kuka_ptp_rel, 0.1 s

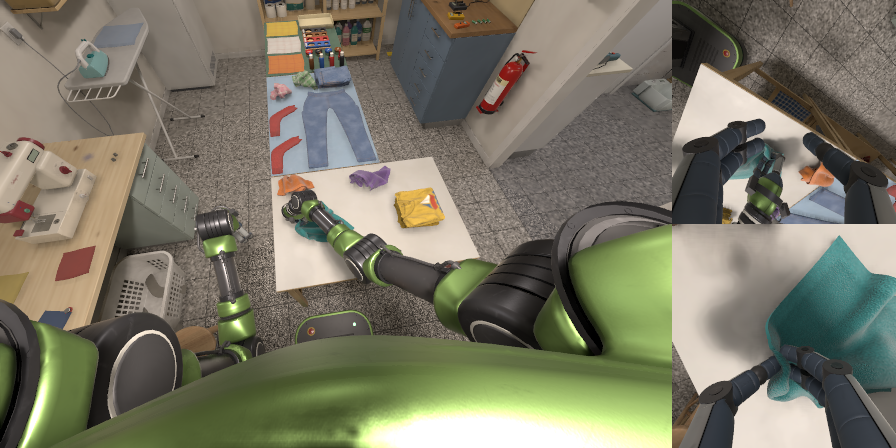R joints -29 28 48 28 -50 114, 589 81 866, 13 -11 -98, -20 -98 9, 0, tips 0 -11 143, 12 4 146, -12 7 146. L joints 7 -7 120 -10 -70 -153, 492 274 1032, 13 -11 -99, 85 52 5, 41, tips 0 29 145, 12 -28 146, -12 -28 147. Torso joints 786. Base. Head -9 63. Camera 96 -8 1772, 45 -7 -89, -15 -99 0

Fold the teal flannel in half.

R: PTP_REL {A1 -0.04, A2 0.11, A3 -0.25, A4 0.03, A5 0.14, A6 -0.04}
R: GRIP(37.8)
R: SET_thumb({thumb_x 0.0, thumb_y -4.8, thumb_z 0.3})
R: SET_index({index_x 0.0, index_y 5.3, index_z -0.6})
R: SET_middle({middle_x 0.0, middle_y 5.2, middle_z -0.1})
L: GRIP(40.3)
